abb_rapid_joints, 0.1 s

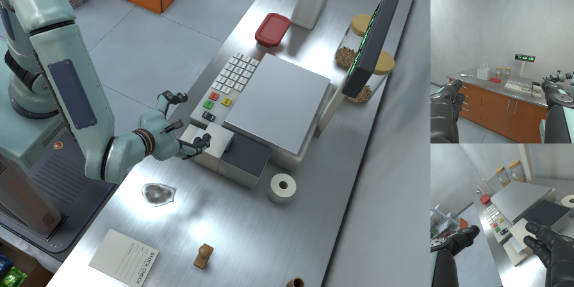R joints 15 -4 -102 120 33 98 -45, 112 -659 228, 85 -17 -49, -44 -73 -52, 92, tips 0 -58 177, 15 56 178, -15 56 178. L joints 7 -13 -7 133 45 86 -48, 410 114 424, 31 -95 -9, -93 -32 18, 152, tips 0 92 177, 15 -91 178, -15 -91 178. Torso joints 538. Camera -334 -889 948, 49 17 -85, 45 -89 8
T_ROB_R: MoveAbsJ [15.4,-3.9,-102.1,119.6,32.6,98.1,-44.8], vmax, fine, tool0;
T_ROB_R: g_MoveTo 91.8;
T_ROB_R: Set_thumb [0.0,-57.9,176.7];
T_ROB_R: Set_index [15.2,56.4,178.0];
T_ROB_R: Set_middle [-15.2,56.4,178.0];
T_ROB_L: MoveAbsJ [6.8,-12.7,-6.9,133.4,45.5,85.8,-47.7], vmax, fine, tool0;
T_ROB_L: g_MoveTo 152.3;
T_ROB_L: Set_thumb [0.0,92.1,176.5];
T_ROB_L: Set_index [15.2,-90.6,178.0];
T_ROB_L: Set_middle [-15.2,-90.6,178.0];
Set_torso [537.7];

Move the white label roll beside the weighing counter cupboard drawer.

T_ROB_R: MoveAbsJ [15.3,0.7,-102.2,117.1,36.2,94.9,-34.2], vmax, fine, tool0;
T_ROB_R: g_MoveTo 92.6;
T_ROB_R: Set_thumb [0.0,-57.8,176.2];
T_ROB_R: Set_index [15.2,56.7,178.0];
T_ROB_R: Set_middle [-15.2,56.7,178.0];
T_ROB_L: MoveAbsJ [6.8,-12.7,-6.9,133.4,45.4,85.8,-47.7], vmax, fine, tool0;
